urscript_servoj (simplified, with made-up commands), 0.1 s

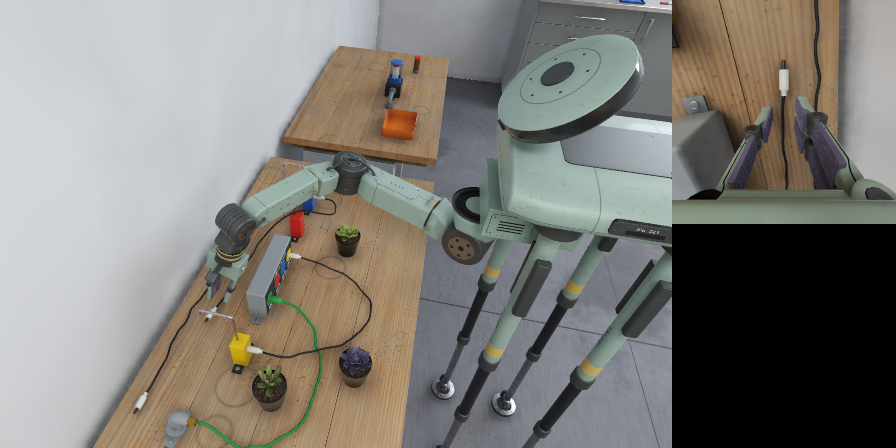R joints 23 98 -85 85 -93 83 -19, 826 217 54, 26 10 -96, 96 -15 24, 28. Torso joints 618. Base. Camera 395 865 975, 15 -72 -68, -97 -22 2
servoj([0.4093, 1.7147, -1.4874, 1.4872, -1.6151, 1.4521, -0.3397])
rq_move(196)
set_torso([0.618])
set_base([0.000, 0.000, 0.0000])

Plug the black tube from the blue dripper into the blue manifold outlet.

servoj([0.2543, 1.7078, -1.5181, 1.2251, -1.5285, 1.5665, -0.4553])
